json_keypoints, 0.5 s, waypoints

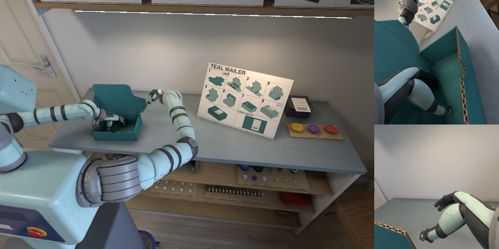R 651 -130 123, 3 82 -58, 100 -4 0, 60, tips 13 2 105, 18 75 106, 3 74 105. L 513 27 15, 0 -1 -100, -69 72 -1, 56, tips 13 -5 105, 18 -73 106, 4 -72 105. Base. Camera -208 -455 820, 70 10 -71, 13 -99 -1
{"right": {"points": [647.3, -228.0, 192.1, 611.1, -128.4, 123.2, 690.6, -131.4, 123.0], "thumb": [12.7, 2.2, 105.0], "index": [18.1, 74.8, 105.6], "middle": [3.3, 73.9, 105.5]}, "left": {"points": [513.0, 27.7, 134.8, 487.1, 54.3, 14.6, 539.5, -0.2, 15.1], "thumb": [12.5, -4.5, 105.0], "index": [17.8, -73.3, 105.9], "middle": [3.6, -72.2, 105.2]}, "base": [0.0, 0.0, 0.000]}

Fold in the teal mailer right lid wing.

{"right": {"points": [612.5, -206.3, 190.8, 564.2, -113.8, 122.3, 632.5, -104.0, 122.2], "thumb": [12.6, 6.3, 105.1], "index": [18.1, 67.7, 105.6], "middle": [3.3, 64.9, 105.5]}, "left": {"points": [513.3, 29.2, 121.4, 498.6, 43.5, 1.2, 528.1, 12.9, 1.5], "thumb": [13.6, -23.9, 103.4], "index": [16.9, -61.8, 105.5], "middle": [3.6, -67.1, 104.6]}}
